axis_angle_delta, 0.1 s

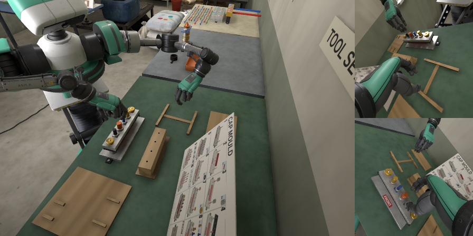R 380 49 155, 0 1 -100, 40 92 1, 40, tips 15 19 124, 24 74 125, 6 75 125, -10 40 66, -21 39 60. L 435 367 134, -1 -1 -100, 0 100 -1, 31, tips 15 -24 125, 24 -70 126, 7 -70 126, -10 -40 66, -21 -39 60. Base. Camera 968 -104 702, -56 46 -70, 60 80 4

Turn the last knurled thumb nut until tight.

right position: 3.0 -3.5 -1.2; rotation: 0.02 -0.01 1.00 3.4; thumb: 0.0 0.0 0.0; index: 0.0 -0.1 0.0; middle: 0.0 0.0 0.1; ring: 0.0 0.0 0.0; little: 0.1 0.0 -0.1
left position: 0.0 0.0 0.0; thumb: 0.0 0.0 0.0; index: 0.0 0.0 0.0; middle: 0.0 -0.1 0.0; little: 0.1 0.0 -0.1
base: 0.0 0.0 0.0
